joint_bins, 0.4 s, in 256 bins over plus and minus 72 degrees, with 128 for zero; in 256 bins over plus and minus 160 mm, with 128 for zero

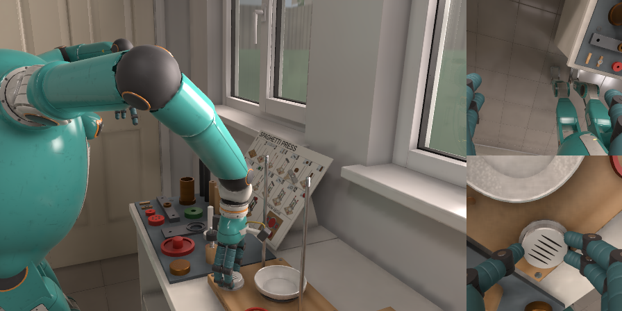R joints 75 98 -104 110 -89 48 -8, 324 -470 43, -2 2 -100, -84 -55 1, 40, tips 0 -30 145, 12 28 146, -12 28 147. L joints 86 80 -55 127 -75 95 -22, 358 234 287, 0 0 -100, 0 -100 0, 126, tips 0 75 145, 12 -74 147, -12 -74 147. Torso joints 473. Base. Camera -101 -1084 521, 55 79 -27, 82 -57 1

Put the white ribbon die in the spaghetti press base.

129 130 129 130 129 130 128 95 128 117 130 128 137 129 128 138 130 128 128 128 128 128 128 128 255 128 128 128 128 128 128 128 128 128 128 128 128 128
